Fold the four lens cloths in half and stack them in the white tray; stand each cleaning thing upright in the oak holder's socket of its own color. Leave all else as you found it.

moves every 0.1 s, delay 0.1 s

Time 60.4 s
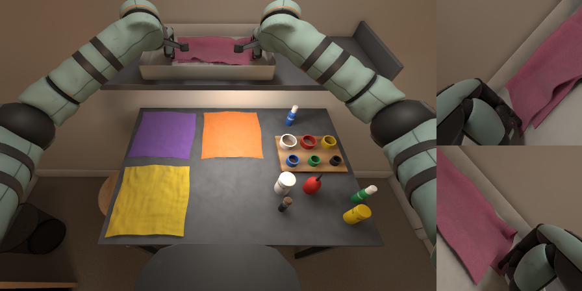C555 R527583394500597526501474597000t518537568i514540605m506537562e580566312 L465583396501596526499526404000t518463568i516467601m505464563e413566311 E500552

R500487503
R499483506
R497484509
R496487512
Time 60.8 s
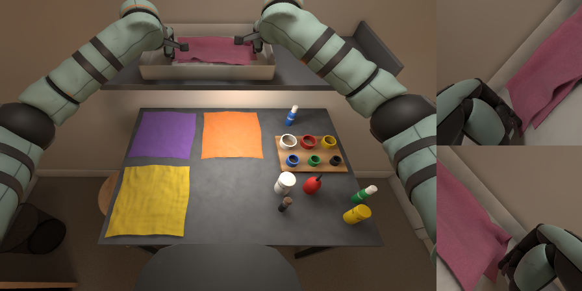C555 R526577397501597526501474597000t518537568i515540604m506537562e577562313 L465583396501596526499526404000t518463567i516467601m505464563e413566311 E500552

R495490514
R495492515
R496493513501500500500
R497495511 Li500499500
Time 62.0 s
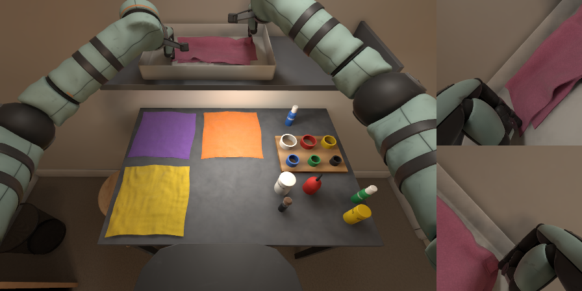C555 R524573407500596526501474596000t518537568i515540604m506537562e568556316 L465583396501596526499526404000t518463568i516467601m505464563e413566311 E500552

R499500500 Li500499500
R499501501 Li499498501
R499502503
R499503503
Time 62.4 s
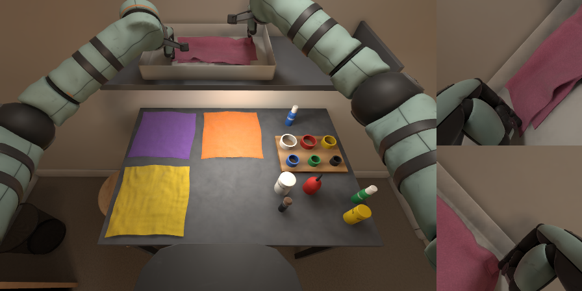C555 R523574409500596526501474596000t518537568i515540604m506537562e567556317 L465583396501596526499526404000t518463568i516466602m505464563e413566311 E500552

R499503503
R500503504
R501502505
R500502505
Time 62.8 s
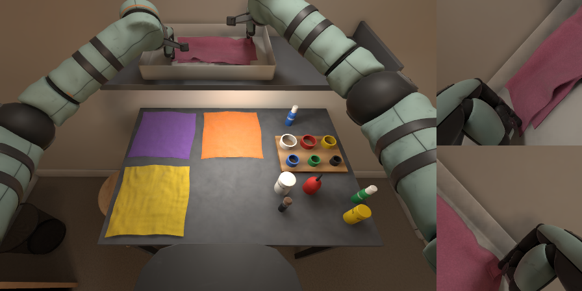C555 R523576411500596526502474596000t518537568i515540604m506537562e565556317 L465583396501596526499526404000t518463567i516466602m505464563e413566311 E500552

R500502504
R500501504
R500502504
R500503503
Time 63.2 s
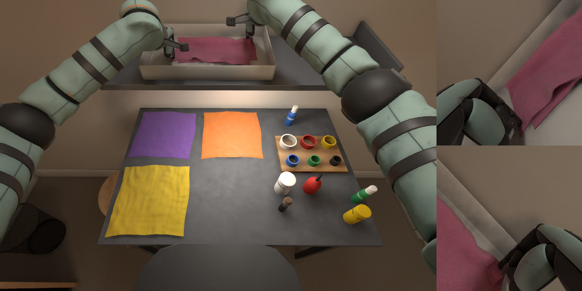C555 R523578414501596526501474596000t518537568i515540604m506537562e562555317 L465583396501596526499526404000t518463567i516466602m505464563e413566311 E500552

R501504502
R501504502 Li499498501
R500504501
R500504500
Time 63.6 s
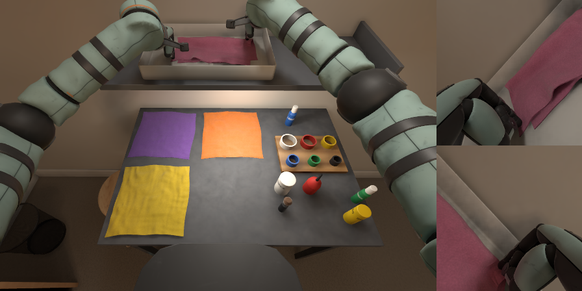C555 R523580415501596526501474596000t518537568i515540604m506537562e561555317 L465583396501596526499526404000t518463567i516466602m505464563e413566311 E500552

R501504500 Li499497501
hold
R500501499
hold
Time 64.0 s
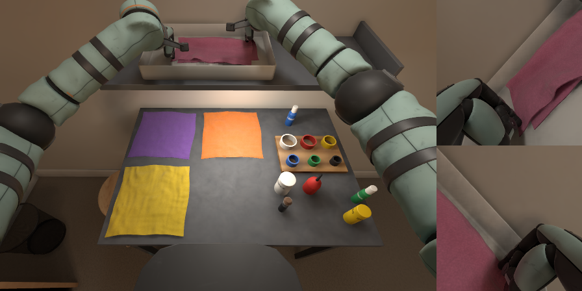C555 R523582415501596526501474596000t518537568i515540604m506537562e560556317 L465583396501596526499526404000t518463567i516466602m505464563e413566311 E500552

hold
hold
R500495499
R500491500 Li499499501
R501486498
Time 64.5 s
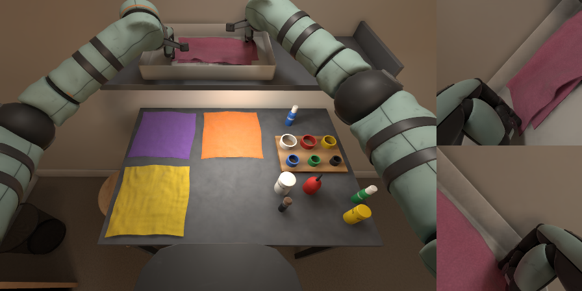C555 R523580416500596526502474596000t518537568i515540604m506537562e560555318 L465583396501596526499526404000t518463567i516466602m505464563e413566311 E500552

R501482495 Li500499500
R501483489
R500487484
R500492481 Li499496501
